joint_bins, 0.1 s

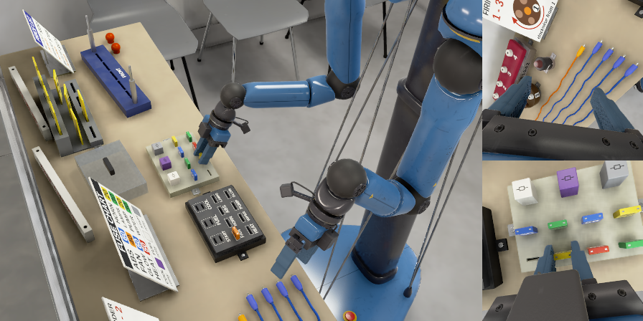R joints 16 -17 112 8 -68 -17, 427 -287 41, 47 0 -88, -1 -100 0, 28. L joints 8 -1 139 0 -108 102, 459 271 255, 50 7 -87, -81 -33 -49, 94. Torso joints 718. Base. Camera 846 779 1216, -32 -61 -72, -89 45 1

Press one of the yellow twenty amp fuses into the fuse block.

128 128 134 128 122 129 53 128 128 128 128 128 128 255 128 128 128 128
